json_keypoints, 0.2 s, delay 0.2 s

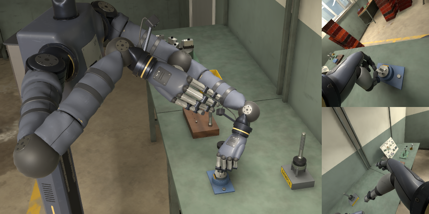R 509 -251 506, 63 50 -60, 64 -76 3, 96, tips 15 -12 123, 21 106 124, 4 106 125, -13 107 122, -28 104 102. L 552 -22 57, -4 -10 -99, 45 89 -10, 0, tips 18 -36 106, 19 -54 108, 6 -44 67, -10 -42 59, -21 -41 53. Base. Camera 634 -1154 1023, -21 82 -53, 97 22 -5
{"right": {"points": [434.2, -310.7, 577.8, 471.9, -206.4, 504.1, 546.6, -295.1, 507.9], "thumb": [14.9, -12.0, 123.1], "index": [21.1, 105.7, 124.2], "middle": [3.9, 106.3, 125.3], "ring": [-12.5, 106.7, 121.6], "little": [-28.2, 104.4, 102.2]}, "left": {"points": [556.5, -9.7, 176.2, 556.7, -12.8, 55.8, 547.7, -30.5, 57.9], "thumb": [17.7, -36.1, 106.0], "index": [18.7, -54.1, 108.3], "middle": [6.5, -44.0, 66.6], "ring": [-9.7, -42.1, 59.5], "little": [-21.4, -41.0, 53.4]}, "base": [0.0, 0.0, 0.000]}

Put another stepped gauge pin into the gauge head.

{"right": {"points": [434.2, -310.5, 577.9, 472.0, -206.1, 504.1, 546.6, -294.8, 508.0]}, "left": {"points": [556.7, -9.8, 158.2, 556.9, -12.9, 37.9, 547.9, -30.6, 39.9], "thumb": [18.3, -38.9, 104.9], "index": [19.3, -51.3, 106.6], "middle": [6.4, -44.1, 66.9], "ring": [-9.7, -42.1, 59.0], "little": [-21.1, -41.0, 52.9]}}
